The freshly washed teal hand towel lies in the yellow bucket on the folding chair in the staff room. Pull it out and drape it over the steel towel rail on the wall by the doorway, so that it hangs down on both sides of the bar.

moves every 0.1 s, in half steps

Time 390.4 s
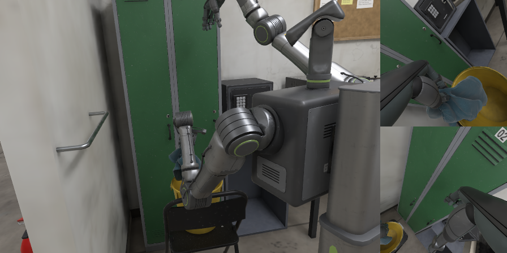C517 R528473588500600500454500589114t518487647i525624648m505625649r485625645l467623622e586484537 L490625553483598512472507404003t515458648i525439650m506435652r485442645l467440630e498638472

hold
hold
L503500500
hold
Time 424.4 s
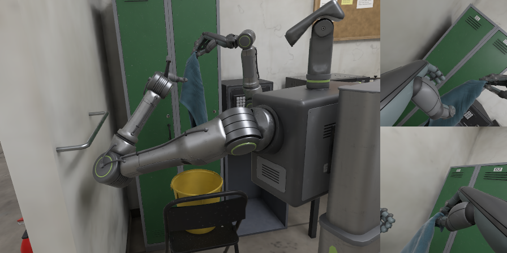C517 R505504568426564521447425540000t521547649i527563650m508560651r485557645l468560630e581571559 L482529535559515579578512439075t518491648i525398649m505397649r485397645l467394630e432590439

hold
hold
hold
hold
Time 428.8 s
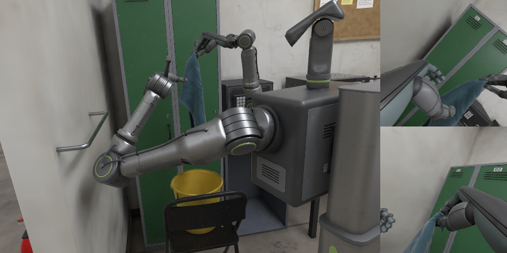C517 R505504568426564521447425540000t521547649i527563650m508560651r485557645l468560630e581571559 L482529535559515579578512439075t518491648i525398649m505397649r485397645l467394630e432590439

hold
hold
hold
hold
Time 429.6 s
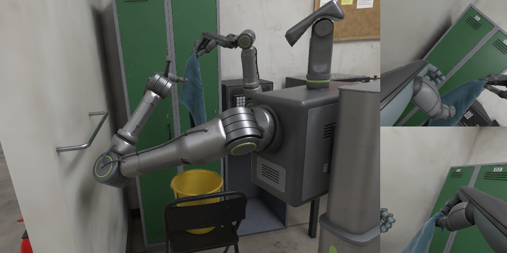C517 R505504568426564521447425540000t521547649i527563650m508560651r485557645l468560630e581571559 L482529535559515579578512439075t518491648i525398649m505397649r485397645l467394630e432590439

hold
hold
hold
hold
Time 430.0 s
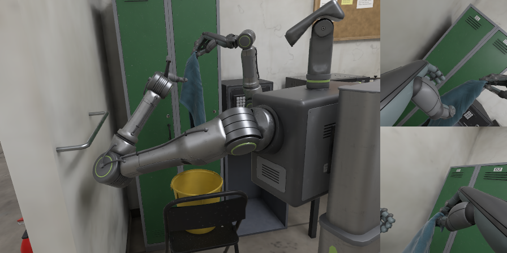C517 R505504568426564521447425540000t521547649i527563650m508560651r485557645l468560630e581571559 L482529535559515579578512439075t518491648i525398649m505397649r485397645l467394630e432590439

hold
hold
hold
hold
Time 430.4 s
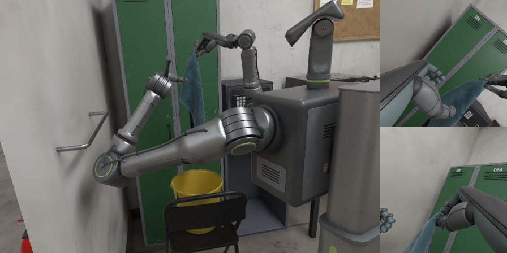C517 R505504568426564521447425540000t521547649i527563650m508560651r485557645l468560630e581571559 L482529535559515579578512439075t518491648i525398649m505397649r485397645l467394630e432590439

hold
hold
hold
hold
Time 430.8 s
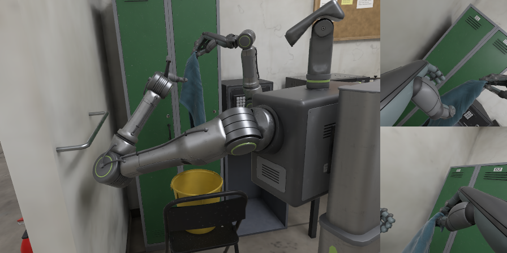C517 R505504568426564521447425540000t521547649i527563650m508560651r485557645l468560630e581571559 L482529535559515579578512439075t518491648i525398649m505397649r485397645l467394630e432590439

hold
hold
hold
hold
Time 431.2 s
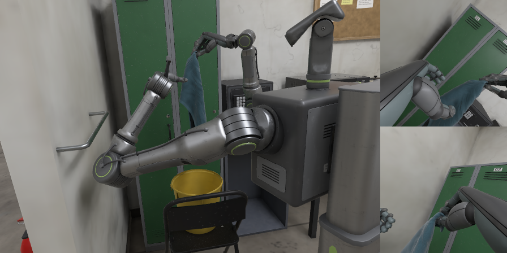C517 R505504568426564521447425540000t521547649i527563650m508560651r485557645l468560630e581571559 L482529535559515579578512439075t518491648i525398649m505397649r485397645l467394630e432590439

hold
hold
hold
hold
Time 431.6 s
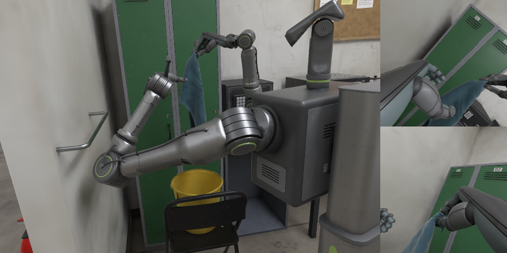C517 R505504568426564521447425540000t521547649i527563650m508560651r485557645l468560630e581571559 L482529535559515579578512439075t518491648i525398649m505397649r485397645l467394630e432590439

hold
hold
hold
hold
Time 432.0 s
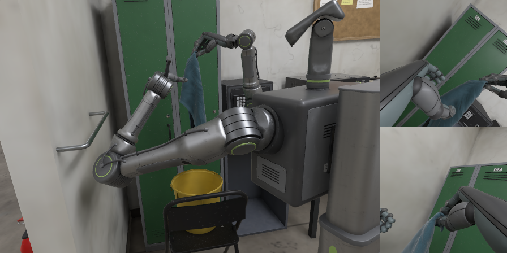C517 R505504568426564521447425540000t521547649i527563650m508560651r485557645l468560630e581571559 L482529535559515579578512439075t518491648i525398649m505397649r485397645l467394630e432590439

L515486511499500499500t500501500
L525474526497498497500t500504500i500496500m500496500r500496500l500497499
L540460545496496496500t500508500i500493500m500493500r500493500l500494498
R504498501 L552452559496492496500i500493500m500493500r500493500l500494498
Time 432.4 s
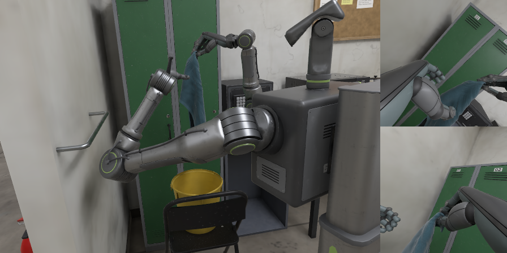C517 R505504568426564521447425540000t521547649i527563650m508560651r485557645l468560630e581571559 L484526539559515579579510440083t518495648i525394649m505394649r485393645l467391629e435590450

L561454564496488496500
L564458566494486495500l500498499
L561472564495484493500
L552484561495484493500
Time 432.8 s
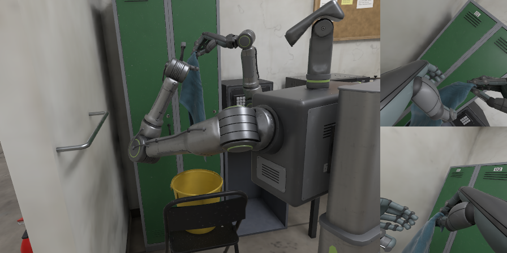C517 R505504568426564521447425540000t521547649i527563650m508560651r485557645l468560630e580571559 L493520549554516583583506444091t518499648i525390649m505390649r485389645l467388628e454589481

L545498557494486495500
L538504556496488496500
L533508549496490496500l500501500
L529506543497492497500
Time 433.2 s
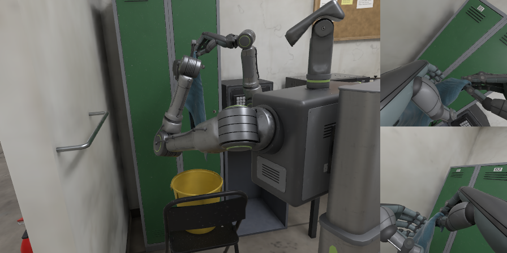C517 R505504568426564521447425540000t521547649i527563650m508560651r485557645l468560630e580570558 L500520561548517586587501451091t518499648i525390649m505390649r485389645l467387627e474592497

L520504529497494500500l501501501
Ll501502501
L504500501500498500500
Lt500498500i500502500m500501500r500501500l500505502
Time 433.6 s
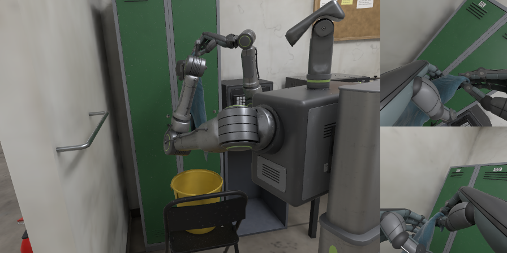C517 R505504568426564521447425540000t521547649i527563650m508560651r485557645l468560630e580570558 L502520565545518587589500454091t518499648i525390649m505390649r485389645l468390628e481593501

Lt500495500i500505500m500504500r500504500l500509502
Lt500494500i500506500m500505500r500505500
Lt500494500i500506500m500505500r500505500l500505500
Lt500494500i500506500m500505500r500505500l500503500
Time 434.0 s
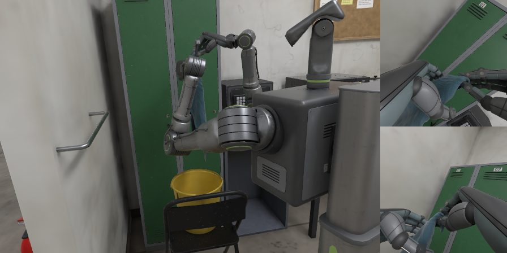C517 R505504568426564521447425540000t521547649i527563650m508560651r485557645l468560630e580571558 L502521565545518587589500454080t518493648i525396649m505394649r485394645l468399630e481593501

Lt500495500i500506500m500505500r500505500l500504500
Lt500495500i500506500m500505500r500505500l500504500
Lt500495500i500505500m500505500r500505500l500504500
Lt500495500i500505500m500505500r500505500l500504500
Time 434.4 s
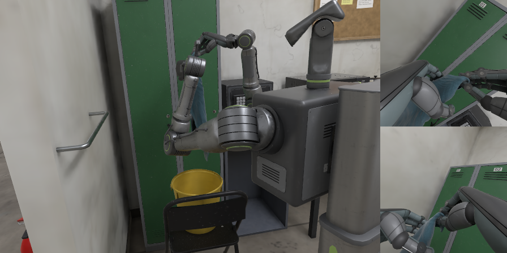C517 R505504568426564521447425540000t521547649i527563650m508560651r485557645l468560630e580571558 L502521565545518587589500454067t518487648i525403649m505401649r485400645l468404630e481593501

Lt500495500i500505500m500505500r500505500l500504500
Lt500496500i500505500m500505500r500505500l500504500
Lt500496500i500505500m500505500r500505500l500504500
Lt500496500i500504500m500505500r500505500l500504500
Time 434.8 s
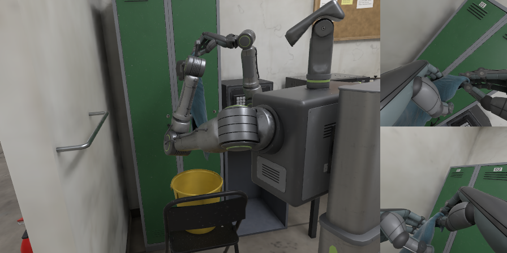C517 R505504568426564521447425540000t521547649i527563650m508560651r485557645l468560630e580571558 L502521565545518587589500454056t518482648i525409649m505407649r485406645l468409630e481593501

Lt500496500i500505500m500505500r500505500l500504500
Lt500496500i500504500m500505500r500505500l500504500
Lt500496500i500504500m500505500r500505500l500504500
Lt500496500i500504500m500505500r500505500l500504500
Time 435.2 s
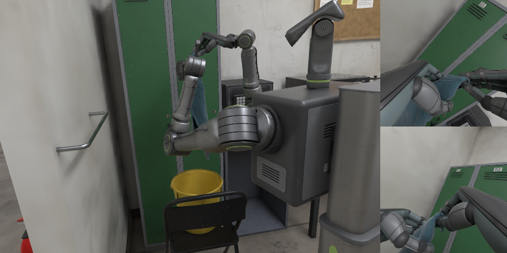C517 R505504568426564521447425540000t521547649i527563650m508560651r485557645l468560630e580571558 L502521565545518587589500454045t518477648i525415649m505413649r485413645l467414630e481593501

Lt500496500i500504500m500505500r500505500l500505500
Lt500496500i500504500m500505500r500505500l500505500
Lt500496500i500504500m500505500r500505500l500505500
Lt500496500i500504500m500505500r500505500l500505500
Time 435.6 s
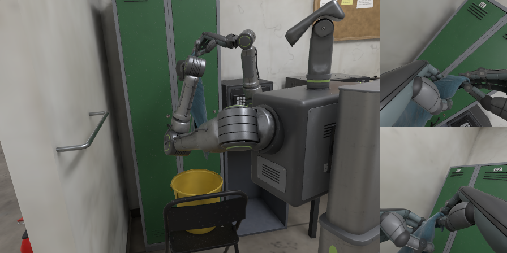C517 R505504568426564521447425540000t521547649i527563650m508560651r485557645l468560630e580571558 L502521565545518587589500454035t518472648i525420649m505420649r485419645l467420630e481593501

Lt500496500i500504500m500505500r500505500l500505500
Lt500496500i500504500m500505500r500505500l500505500
Lt500496500i500504500m500505500r500505500l500506500
Lt500495500i500504500m500505500r500505500l500506500
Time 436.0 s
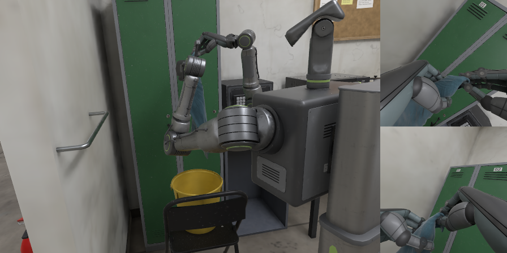C517 R505504568426564521447425540000t521547649i527563650m508560651r485557645l468560630e580571558 L502521565545518587589500454025t518468648i525425649m505426649r485425645l467426630e481593501

Lt500495500i500505500m500505500r500505500l500506500
Lt499495500i500505500m500505500r500505500l500506500
Lt499495500i500505500m500505500r500505500l500506500
Lt500495500i500505500m500505500r500505500l500506500
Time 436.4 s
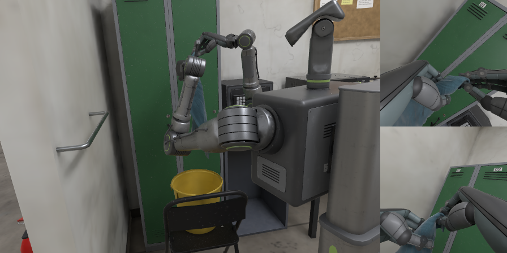C517 R505504568426564521447425540000t521547649i527563650m508560651r485557645l468560630e580571558 L502521565545518587589500454013t518462648i525431649m505432649r485432645l467434630e481593501

Lt500495500i500505500m500505500r500505500l500506500
Lt500495500i500505500m500505500r500505500
Lt500494500i500506500m500506500r500505500
Lt500493500i500506500m500506500r500505500
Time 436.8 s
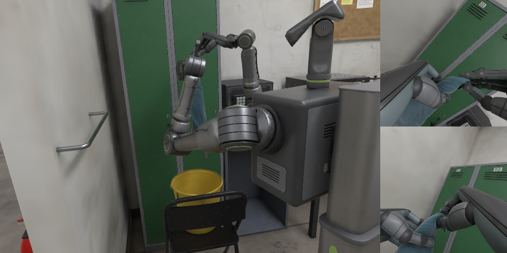C517 R505504568426564521447425540000t521547649i527563650m508560651r485557645l468560630e580571558 L502521565545518587589500454005t518459649i525435650m505437650r485438645l467440630e481593501

Lt500496499i500507499m500507499r500505500
Lt501486496i500508497m500505497
Lt503471490i499516494m500509495
Lt505458482i498521491m501512493
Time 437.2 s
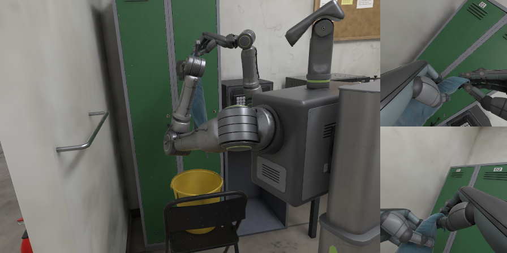C517 R505504568426564521447425540000t521547649i527563650m508560651r485557645l468560630e580571558 L502520565545518587589500454003t518459649i525438650m505439650r485442645l467440630e481593501

Lt505458481i497522490
hold
hold
hold
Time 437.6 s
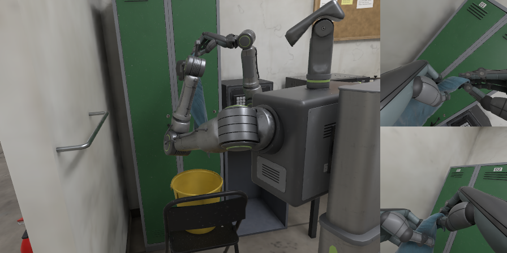C517 R505504568426564521447425540000t521547649i527563650m508560651r485557645l468560630e580571558 L502520565545518587589500454001t518457649i526438650m505439650r485443645l467440630e481593501

hold
hold
hold
hold
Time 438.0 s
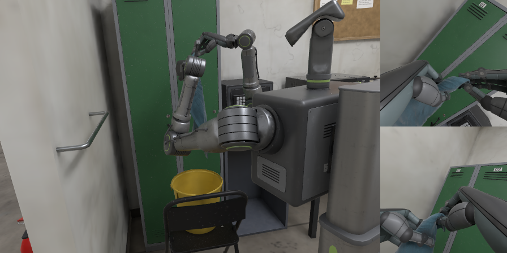C517 R505504568426564521447425540000t521547649i527563650m508560651r485557645l468560630e580571558 L502521565545518587589500454001t518457649i526438650m505439650r485443645l467440630e481593501

hold
hold
hold
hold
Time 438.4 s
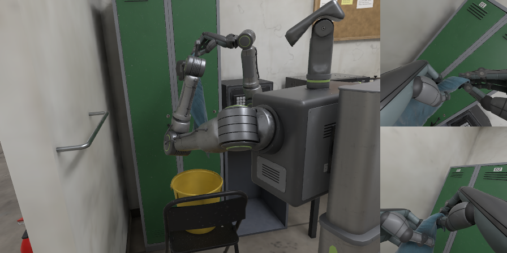C517 R505504568426564521447425540000t521547649i527563650m508560651r485557645l468560630e580571558 L502521565545518587589500454001t518457649i526438650m505439650r485443645l467440630e481593501

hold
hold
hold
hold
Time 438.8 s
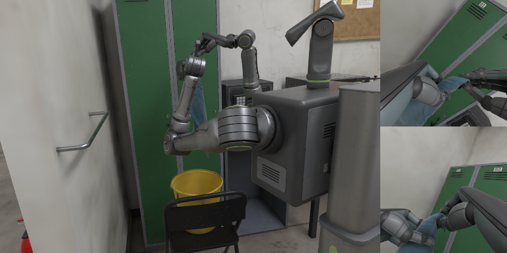C517 R505504568426564521447425540000t521547649i527563650m508560651r485557645l468560630e580571558 L502521565545518587589500454001t518457649i526438650m505439650r485443645l467440630e481593501

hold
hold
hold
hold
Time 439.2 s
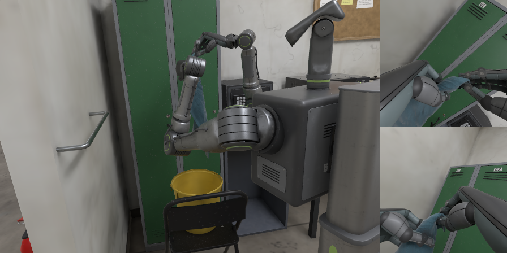C517 R505504568426564521447425540000t521547649i527563650m508560651r485557645l468560630e580571558 L502521565545518587589500454001t518457649i526438650m505439650r485443645l467440630e481593501

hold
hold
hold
Rt501535483i496479491m497489493r500502500l499501500
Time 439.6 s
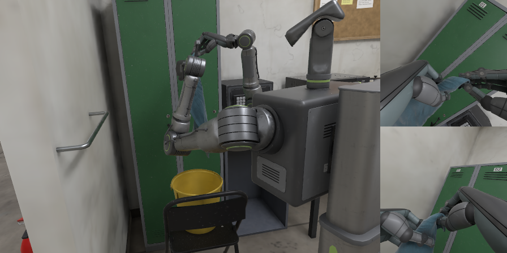C517 R505504568426564521447425540000t521547649i527563650m508560651r485557645l468560630e580571558 L502521565545518587589500454001t518457649i526438650m505439650r485443645l467440630e481593501

Rt499518492i497492496m497500497r499509500l498509500
Rt498495498i498509499m498514499r500517500l499514501
Rt498485500i499515500m500519500r500521501l500516500
Rt499483500i500518500m500518500r500513500
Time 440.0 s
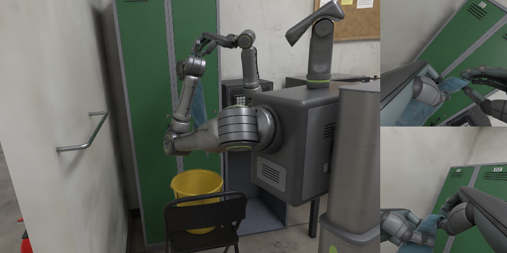C517 R505504568426564521447425540017t518539648i525574650m505574649r485576645l466575631e580571558 L502521565545518587589500454001t518457649i526438650m505439650r485443645l467440630e481593501

Ri500510499m500509500l501507499
Rt500496500i500502499m500502500r500501499l501505499
hold
R508498500t500498500i500502500m500502500r500503500l500505500 L498494496502496504500
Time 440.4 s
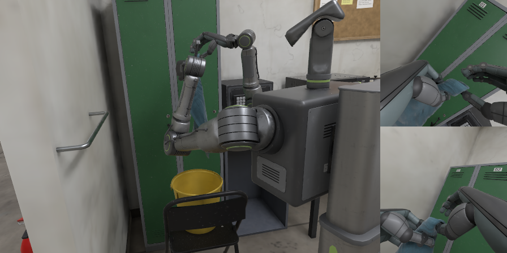C517 R505504568426564521447425540030t518532648i525579649m505579649r485579645l467581630e580570559 L502521565545518587589500454001t518457649i526438650m505439650r485443645l467440630e481593501

R523496502501502499500t500495500i500506500m500506500r500507500l500507500 L488488489502490513500
R544496508503504500500t500491500i500509500m500509500r500510500l500510500 L479484481505482521500
R573494512504504498500t500490500i500510500m500511500r500511500l500510500 L473480473507476528500
R596494517504506498500t500490500i500510500m500510500r500510500l500508500 L470478470506472532500
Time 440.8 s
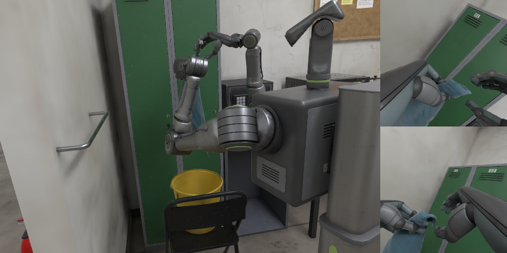C517 R511504569426564523448425540047t518524648i525588649m505588649r485589645l467591630e585570562 L498519563536520591592511462001t518457649i526438650m505439650r485443645l467440630e482593502

R613492522504508498500l500506500 L469476469506470532500
R621492524506510497500i500503500 L467476467503468532500
R624492524506512497500l500502500 L467476465503468532500
R621492521507512495500 L466474463500466533500
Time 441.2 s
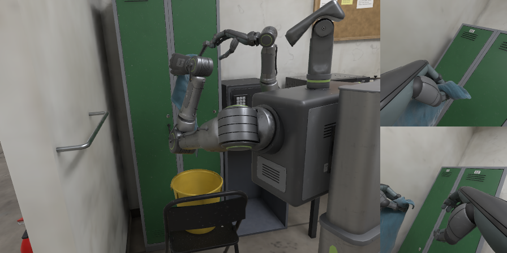C517 R534503575429563531450424541059t518517648i525594649m505594649r485595645l467597630e603567573 L491515557512523597593532481000t519456649i527437650m505438650r485443645l467440630e486593504

R614492520505514494500 L464474462499466531500
R600492518504512496500 L464474459496464529500
R580494513503510497500 L463474458493464529500
R554496506503506497500 L464474456491464527500
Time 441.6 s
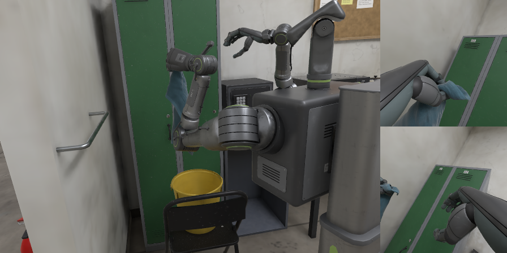C517 R551502578432564537451424542060t518517648i525594649m505594649r485595645l467597630e623562580 L483511550488526596588548498000t519455649i527436651m505438651r485443645l467440630e490591507

L464474456490464526500
R510498498 L464474453487464523500
R500498497 L462474452484462523500
L464472451483462522500
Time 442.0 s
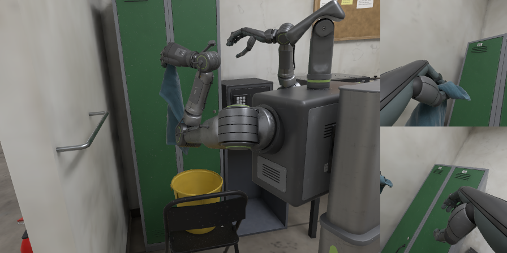C517 R553502579433564538451424542060t518517648i525594649m505594649r485595645l467597630e627561581 L476507542464530588579561512000t519455648i527436651m505438651r485443645l467440630e493588509

L465472449481464521500t503462482
L466472448480464519500
L465472446478464518500
L465472446477464517500
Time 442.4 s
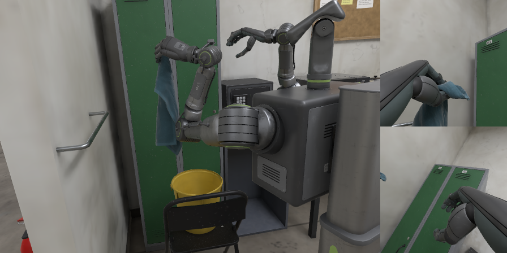C517 R553502579433564538451424542060t518517648i525594649m505594649r485595645l467597630e627561581 L469502533443535574568571519000t520455648i527436651m505438651r485443645l467440630e493582511

L464472445475464515500
L465472444475464512500
L465472444474464511500
L466472445472466510500
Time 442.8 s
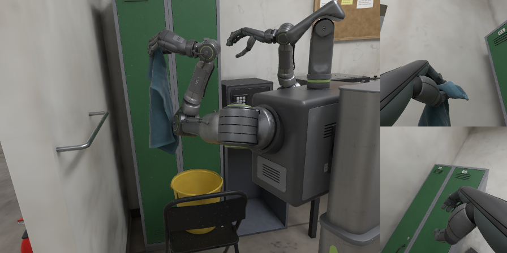C517 R553502579433564538451424542060t518517648i525594649m505594649r485595645l467597630e627561581 L462498523426540554558579520000t520454648i527435651m505438651r485443645l467440630e491576512

L466472445472466510500
L465472444472466507500
L465474444471466506500
L465472444469466504500
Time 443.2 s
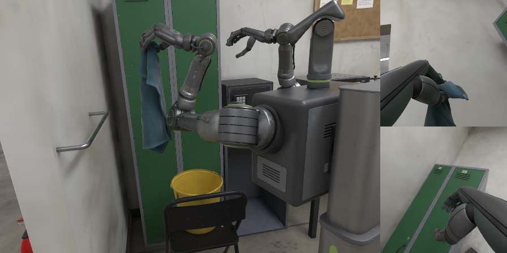C517 R553502579433564538451424542060t518517648i525594649m505594649r485595645l467597630e627561581 L455494512416545530551584517000t520454648i527435651m505438651r485443645l467440630e486570512

L464472445470466503500
L464472445469466501500
L464472445470468500500
L465474446470470500500
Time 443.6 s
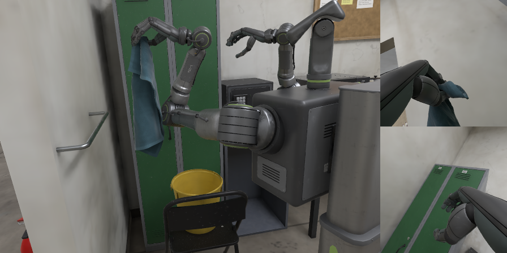C517 R553502579433564538451424542060t518517648i525594649m505594649r485595645l467597630e627561581 L448489502412548504548587510000t520454648i527435651m505438651r485443645l467440630e480563509

L471478452474474498500
L479484464480480498500
L489490479
L497494489
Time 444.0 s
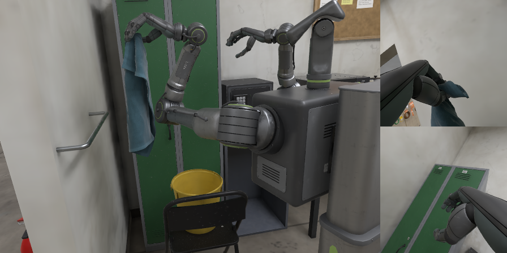C517 R553502579433564538450424542060t518517648i525594649m505594649r485595645l467597630e627561581 L445487496413548489548588506000t520454648i527435651m505438651r485443645l467440630e474560507

hold
hold
hold
hold
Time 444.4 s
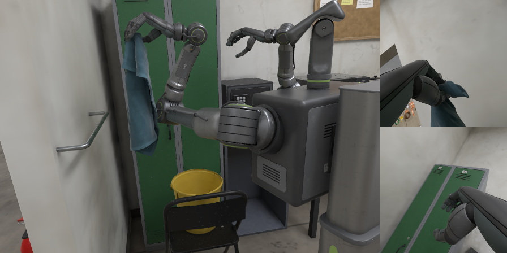C517 R553502579433564538450424542060t518517648i525594649m505594649r485595645l467597630e627561581 L445487496413548489548588506000t520454648i527435651m505438651r485443645l467440630e474560507

hold
R500498497 L500498497
hold
hold
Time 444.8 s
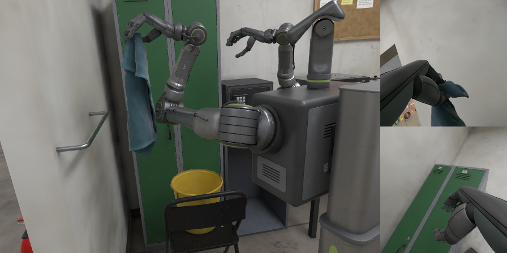C517 R553502579433564538450424542060t518517648i525594649m505594649r485595645l467597630e627561581 L444487496413548489548588506000t520454648i527435651m505438651r485443645l467440630e474560507

hold
R501496496 L500498497
hold
hold
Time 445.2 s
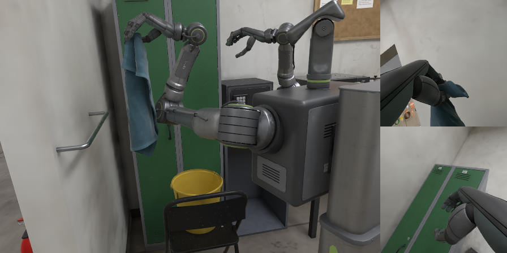C517 R553502579433564538450424542060t518517648i525594649m505594649r485595645l467597630e627561581 L444487496413548489548588506000t520454648i527435651m505438651r485443645l467440630e474560506

hold
hold
hold
hold
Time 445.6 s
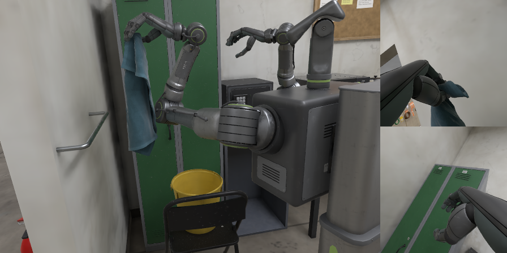C517 R553502579433564538450424542060t518517648i525594649m505594649r485595645l467597630e627560581 L444487496413548489548588506000t520454648i527435651m505438651r485443645l467440630e474560506

hold
hold
hold
hold
